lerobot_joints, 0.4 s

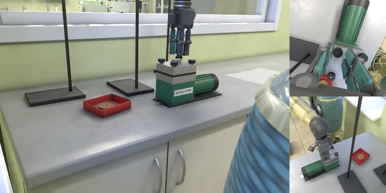R joints 156 32 20 94 -38 -75 113, 733 -344 186, 1 0 -100, -100 5 -1, 32. Torso joints 447. Camera 33 302 320, 77 -54 -32, -57 -82 2
{"j1.pos": 156.5, "j2.pos": 31.6, "j3.pos": 20.2, "j4.pos": 93.7, "j5.pos": -37.6, "j6.pos": -74.6, "j7.pos": 112.8, "grip.pos": 29, "t1.pos": 446.6}

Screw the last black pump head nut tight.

{"j1.pos": 152.1, "j2.pos": 39.0, "j3.pos": 31.2, "j4.pos": 93.7, "j5.pos": -46.9, "j6.pos": -80.7, "j7.pos": 66.6, "grip.pos": 29, "t1.pos": 445.2}
